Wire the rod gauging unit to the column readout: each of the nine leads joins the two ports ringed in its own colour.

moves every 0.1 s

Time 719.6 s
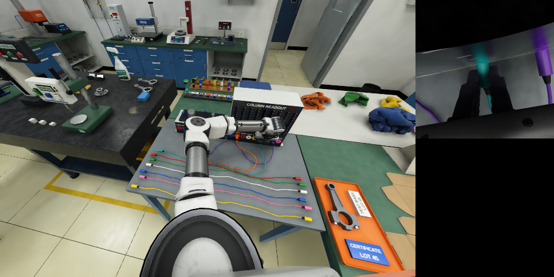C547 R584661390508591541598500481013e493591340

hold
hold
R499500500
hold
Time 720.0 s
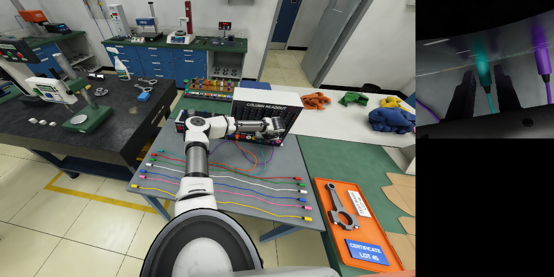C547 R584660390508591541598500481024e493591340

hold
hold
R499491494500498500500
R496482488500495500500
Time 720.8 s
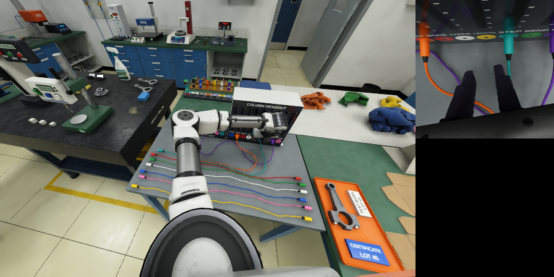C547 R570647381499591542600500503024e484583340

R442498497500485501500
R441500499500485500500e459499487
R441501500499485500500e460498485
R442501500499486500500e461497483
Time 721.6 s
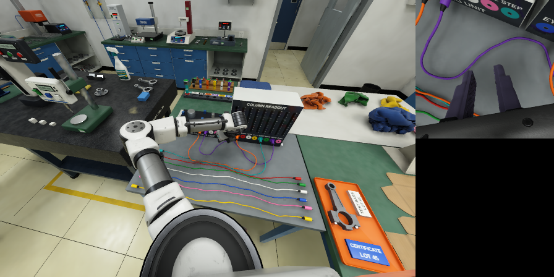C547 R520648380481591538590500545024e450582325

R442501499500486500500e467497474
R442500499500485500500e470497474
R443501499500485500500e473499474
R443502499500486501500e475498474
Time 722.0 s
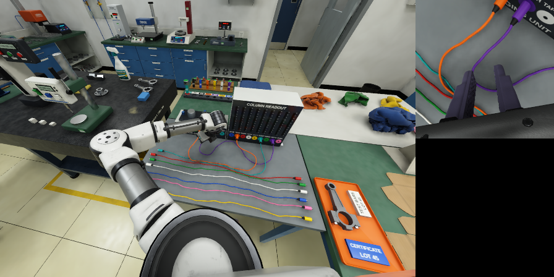C547 R496648380474591533578500563024e436581313

R443501499500486501500e477498474
R443500498500486500500e479499474
R443501498500485500500e481499475
R442501499500485500500e484499477
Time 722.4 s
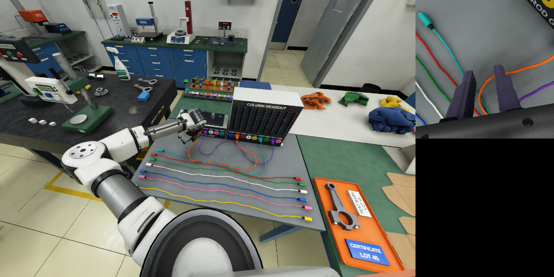C547 R471649380467591527563500578024e427581302

R442501499500486500500e486500477
R443502498500486501500e488500480
R445508499500485501500e492505485
R449516501500484500500e495509490
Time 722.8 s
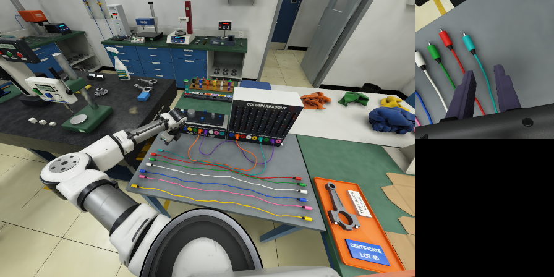C547 R447651379462591519544500590024e422581293

R460524502500485500500
R472528502500487501500
R483525502500491501500
R491516502500494500500
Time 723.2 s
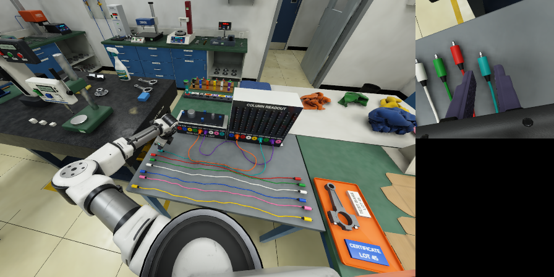C547 R436662380459591512528500596024e422589293

R496508501
hold
hold
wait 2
R499505500500499500500
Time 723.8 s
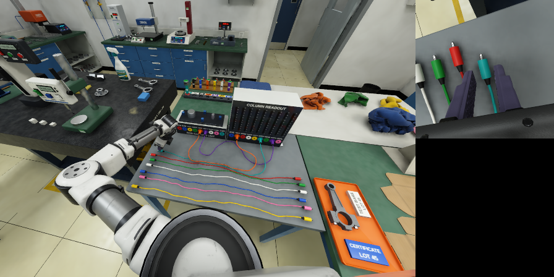C547 R435663381459591511527500596024e422590293

R497511500500497500500e501502502
R496516500500497500500
R496518500500498500500
R498515500
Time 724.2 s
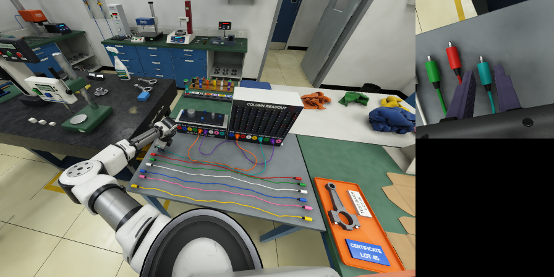C547 R433668381459591509523500597024e423592294

R499510500
hold
R500501500
R500501500500500500476
hold
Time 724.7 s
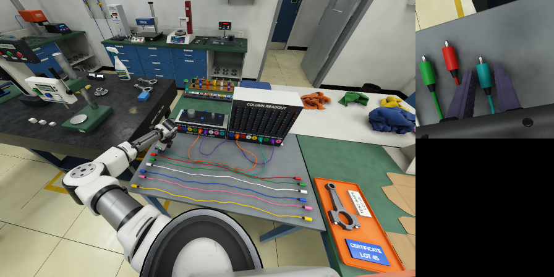C547 R433671381459591509523500597024e423594294

hold
hold
hold
hold
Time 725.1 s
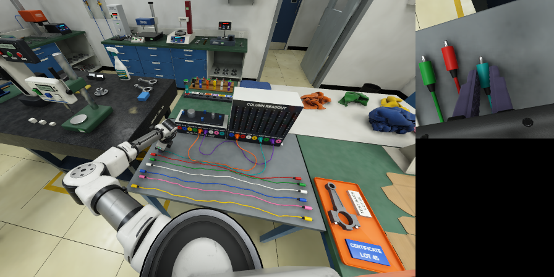C547 R433671381459591510523500597013e423594294

hold
hold
hold
R503491500500502500500
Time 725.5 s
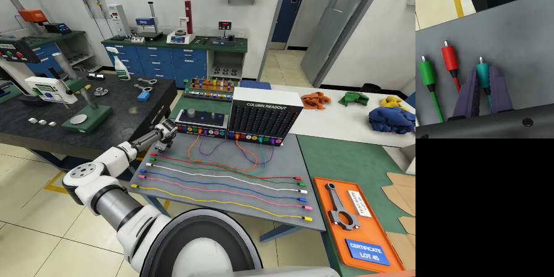C547 R433671381459591510523500597013e423594294

R507480501500506500500
R512466503500512500500e495480495
R518459504500516500500e495474495
R527463505500517500500e498476499
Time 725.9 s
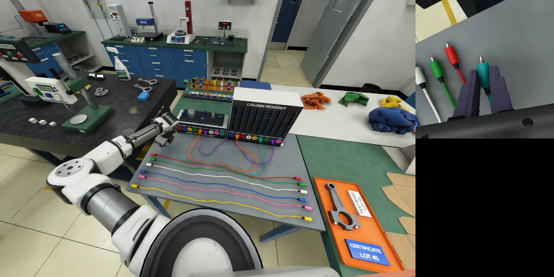C547 R440657382461590518541500591013e421586292

R536474505500518500500e501484503
R543486505500519500500e504491508
R548494504500519500500e506496511
R550498504500519500500e508499514
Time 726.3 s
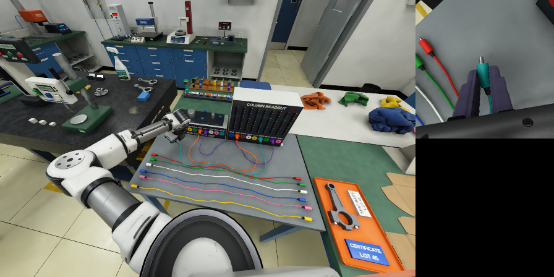C547 R459651383467590528565500576013e423582295

R551499504500519500500e509498516
R551500504500519500500e511499518
R550499504500519499500e512499518
R550499504500519499500
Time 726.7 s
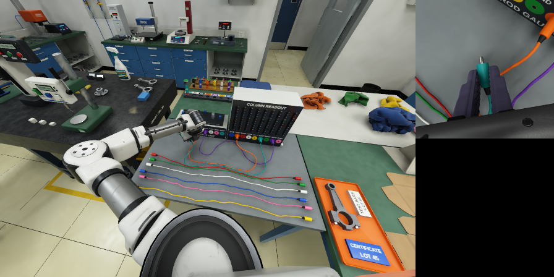C547 R480650385477590536584500555013e427581303

R551499504500519500500
R551499504500519500500e517502521
R551498503500519500500e518498521
R551498503500519500500e518499520
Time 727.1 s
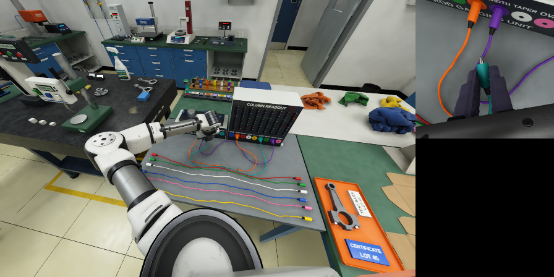C547 R503650386487590541596500529013e434581311

R550500503500519500500e519500520
R547505506500519499500e520504518
R541510510500518499500e519506517
R529516514500516500500e517510514
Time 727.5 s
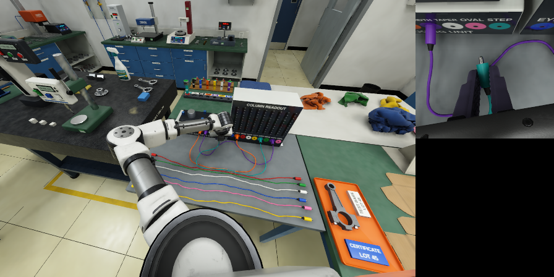C547 R520652389498590543600500505013e443583320

R519521515500514500500e512515509
R510519513500510500500e507511505
R504514510500506500500
R501507505500503500500
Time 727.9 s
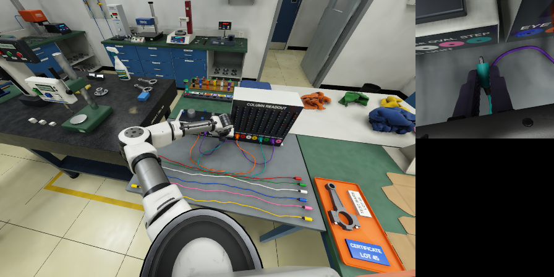C547 R525660395504591542599500489013e447587323

hold
hold
hold
R500501506500504500500
R501501511500508499500
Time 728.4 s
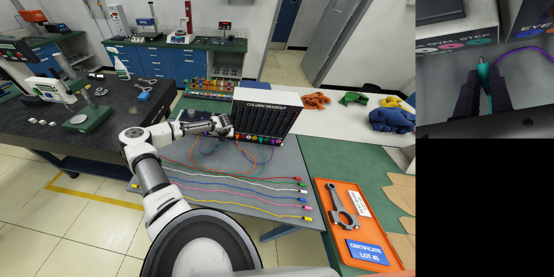C547 R525660396505591542599501486013e447587323

R501501513499506499500
R501500512
R503500514
R503500515
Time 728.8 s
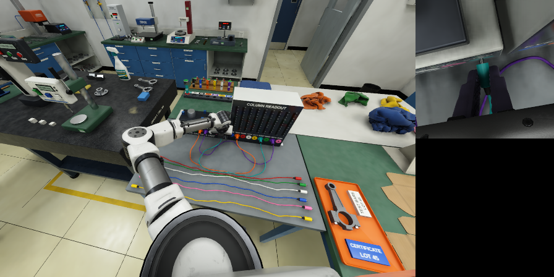C547 R526660401508591540598499481013e449588324

R502500513
R501500509502500500500
R500500505e500498500
R499500500e497497498
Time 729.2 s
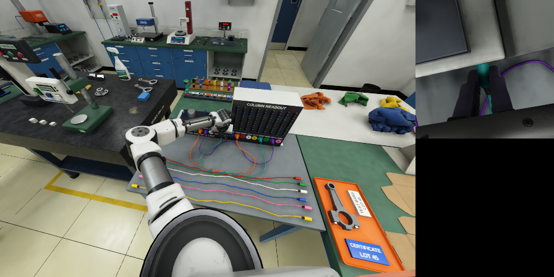C547 R526661402508592539598500481013e451588325

R499500499
hold
hold
R500500499500500500511
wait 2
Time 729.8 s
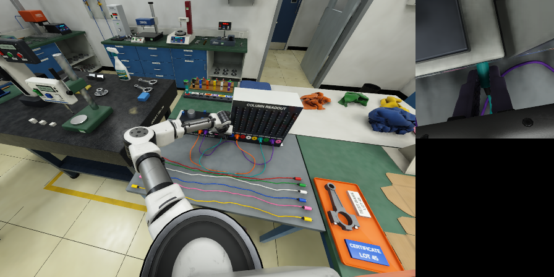C547 R526661401508591541598500481013e450588324

hold
hold
hold
hold
hold
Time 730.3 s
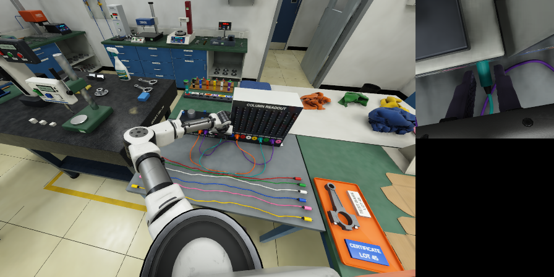C547 R526661401508591541598500481024e450588324

R499492495500498500500
R496484489500495500500
R490474482500491500500
R481469477500487500500e482478488
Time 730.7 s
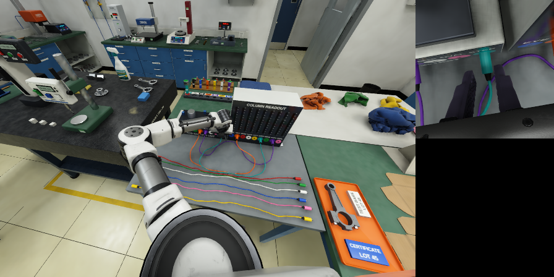C547 R524655397505591542599500488024e447585322

R468476477500484500500
R457486480500483500500
R450495484500482500500e473494474
R447500487499482500500e475495474
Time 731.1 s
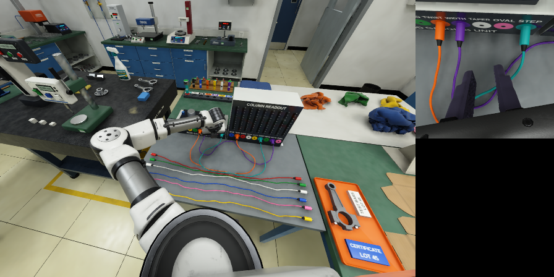C547 R510647389496590542600500509024e436579313

R446502487499481500500e477498473
R446502486500481500500e478499472
R446501487500482501500e480499472
R447501487500482501500e482498473
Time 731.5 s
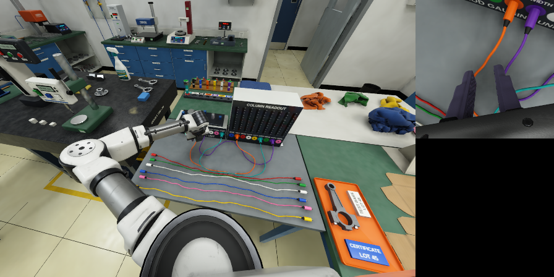C547 R484648383484591539592500539024e426579301

R447502487500482500500e485499474
R447501487500482500500e484498472
R446502486500482500500e486499472
R447501486500482500500e488499475
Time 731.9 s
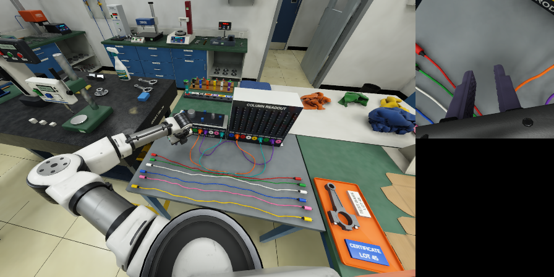C547 R464649378475591534580499560024e419578288

R447502486500481500500e490500477
R448503487500481501500e492502479
R452511490500482501500e495506486
R457519494500483500500e497510493
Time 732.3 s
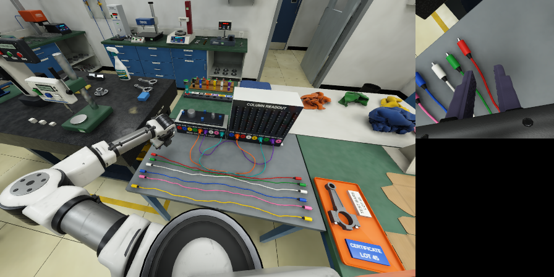C547 R439650372465590525558500582024e416579280

R467525499500485500500
R477527502500488500500
R486522504500492501500
R492514503500495501500
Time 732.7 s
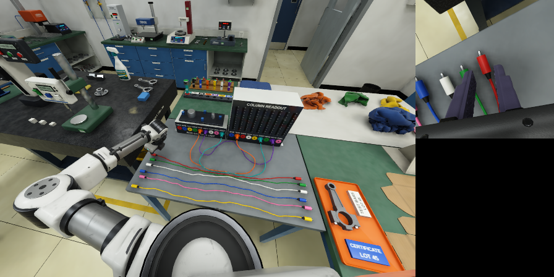C547 R428661373462591518542500591024e416586280

R497507501
hold
R500500500500500500500
hold
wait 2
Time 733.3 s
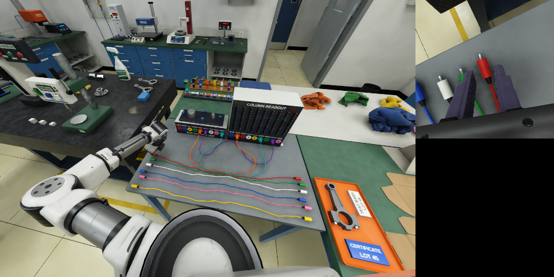C547 R427663373461590517540500592024e417587281

R499503501500497500500
R498507501500494500500
R497514501500492500500e504507509
R496518501500491500500e504509508
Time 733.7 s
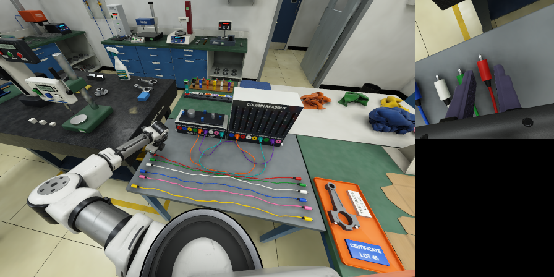C547 R426666373460590514533500594024e418589283

R496517501500494500500e503509505
R498513501
R499506500
R500502500
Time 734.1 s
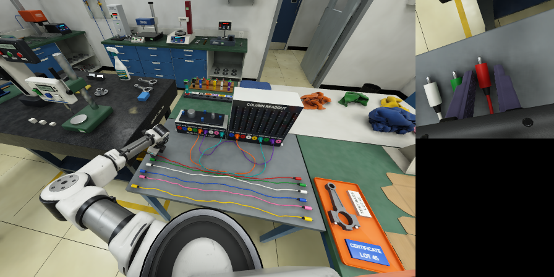C547 R425671374459590512528500596024e419592285

R500501500500500499476
hold
R500501500500500500500
hold
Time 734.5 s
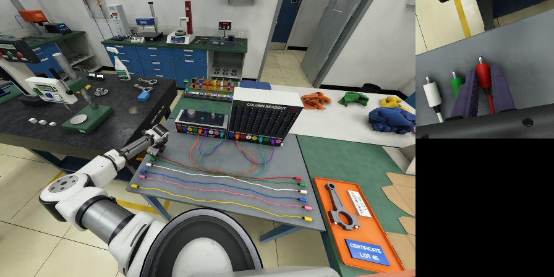C547 R425671374460591512528499596014e418592285

hold
hold
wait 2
R502492502500503500500
R504481505500506500500
